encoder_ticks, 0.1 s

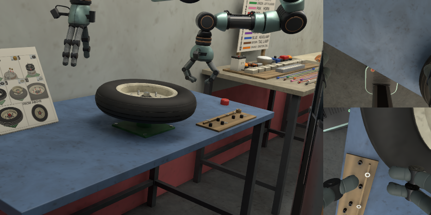R joints -22 32 112 29 -87 24, 307 -359 186, 0 0 -100, 98 -21 0, 35, tips 0 -32 131, 12 22 131, -12 20 131. L joints 49 -15 45 -10 -96 101, 637 90 314, 0 0 -100, 0 -100 0, 126, tips 0 75 145, 12 -74 147, -12 -74 147. Torso joints 939. Base. Camera 242 1267 528, 12 -96 -27, -99 -15 9
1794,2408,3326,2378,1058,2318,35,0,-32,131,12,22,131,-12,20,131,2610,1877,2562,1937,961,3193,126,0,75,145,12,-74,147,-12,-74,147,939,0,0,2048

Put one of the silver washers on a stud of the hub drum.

1743,2499,3328,2448,1123,2357,27,0,-26,129,12,17,131,-12,16,131,2611,1877,2562,1937,961,3193,126,0,75,145,12,-74,147,-12,-74,147,939,0,0,2048
